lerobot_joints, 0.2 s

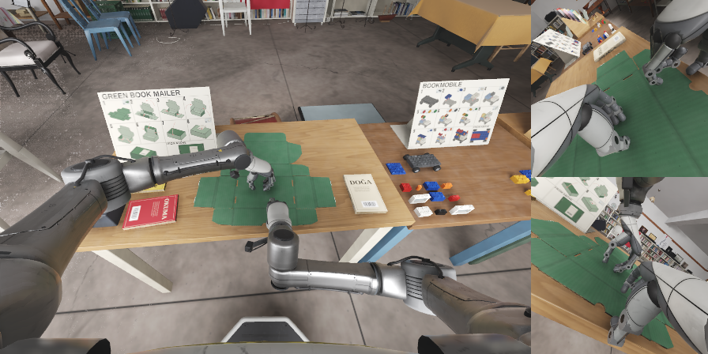R joints 24 26 -78 111 -27 -86 88, 490 -30 14, 31 0 -95, 95 -1 31, 31, tips 14 18 123, 17 84 124, 7 47 80, -11 43 71. L joints 57 32 -72 87 74 -51 -19, 626 17 19, -2 11 -99, -16 98 11, 28, tips 15 -27 134, 25 -70 134, 7 -73 134, -11 -76 131. Torso joints 787. Base. Head 0 50. Camera 126 -1 681, 64 0 -77, -1 -100 0
{"right_j1.pos": 24.2, "right_j2.pos": 26.1, "right_j3.pos": -77.9, "right_j4.pos": 111.2, "right_j5.pos": -27.0, "right_j6.pos": -85.5, "right_j7.pos": 88.3, "right_grip.pos": 30, "right_thumb_x.pos": 14.3, "right_thumb_y.pos": 18.2, "right_thumb_z.pos": 122.7, "right_index_x.pos": 16.6, "right_index_y.pos": 83.8, "right_index_z.pos": 123.7, "right_middle_x.pos": 6.6, "right_middle_y.pos": 46.8, "right_middle_z.pos": 79.8, "right_ring_x.pos": -10.6, "right_ring_y.pos": 43.4, "right_ring_z.pos": 71.2, "left_j1.pos": 56.9, "left_j2.pos": 31.5, "left_j3.pos": -72.0, "left_j4.pos": 87.1, "left_j5.pos": 74.2, "left_j6.pos": -51.0, "left_j7.pos": -19.3, "left_grip.pos": 27, "left_thumb_x.pos": 14.7, "left_thumb_y.pos": -26.8, "left_thumb_z.pos": 134.0, "left_index_x.pos": 24.9, "left_index_y.pos": -70.1, "left_index_z.pos": 133.9, "left_middle_x.pos": 6.9, "left_middle_y.pos": -72.6, "left_middle_z.pos": 134.1, "left_ring_x.pos": -11.2, "left_ring_y.pos": -75.5, "left_ring_z.pos": 131.3, "t1.pos": 787.1, "forward.pos": 0.0, "left.pos": 0.0, "turn_left.pos": 0.0, "pan.pos": -0.5, "tilt.pos": 50.3}

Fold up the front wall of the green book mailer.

{"right_j1.pos": 24.6, "right_j2.pos": 26.1, "right_j3.pos": -77.4, "right_j4.pos": 110.5, "right_j5.pos": -26.2, "right_j6.pos": -84.8, "right_j7.pos": 88.2, "right_grip.pos": 30, "right_thumb_x.pos": 14.4, "right_thumb_y.pos": 18.8, "right_thumb_z.pos": 122.4, "right_index_x.pos": 16.6, "right_index_y.pos": 83.9, "right_index_z.pos": 123.8, "right_middle_x.pos": 6.6, "right_middle_y.pos": 47.6, "right_middle_z.pos": 80.0, "right_ring_x.pos": -10.6, "right_ring_y.pos": 42.6, "right_ring_z.pos": 71.1, "left_j1.pos": 56.6, "left_j2.pos": 30.9, "left_j3.pos": -72.8, "left_j4.pos": 85.6, "left_j5.pos": 73.7, "left_j6.pos": -51.1, "left_j7.pos": -19.5, "left_grip.pos": 36, "left_thumb_x.pos": 14.4, "left_thumb_y.pos": -26.3, "left_thumb_z.pos": 134.3, "left_index_x.pos": 24.9, "left_index_y.pos": -83.1, "left_index_z.pos": 136.9, "left_middle_x.pos": 6.8, "left_middle_y.pos": -78.0, "left_middle_z.pos": 136.5, "left_ring_x.pos": -11.2, "left_ring_y.pos": -75.5, "left_ring_z.pos": 131.3, "t1.pos": 785.7, "forward.pos": 0.1, "left.pos": -0.1, "turn_left.pos": 0.0, "pan.pos": -0.6, "tilt.pos": 50.3}
